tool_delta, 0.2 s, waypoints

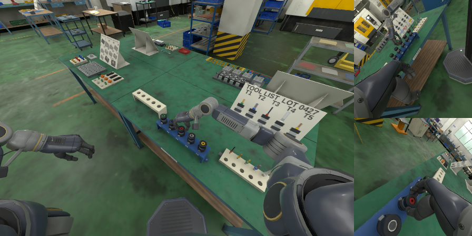R 28 569 399, 0 100 0, -93 0 36, 34, tips 15 23 124, 24 71 126, 6 72 125, -10 41 57, -22 41 51. L -399 487 196, 0 100 0, -94 0 -34, 40, tips 15 -19 124, 24 -74 125, 7 -74 125, -10 -40 66, -21 -39 60. Base. Camera 712, 0 77 64, 100 0 0

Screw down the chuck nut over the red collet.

R500500500500500543485t502522494i498486496m500487496r499501499l500500500 L500500500500500500501t500500500i500500500m500500500r500500500l500500500 B500500500
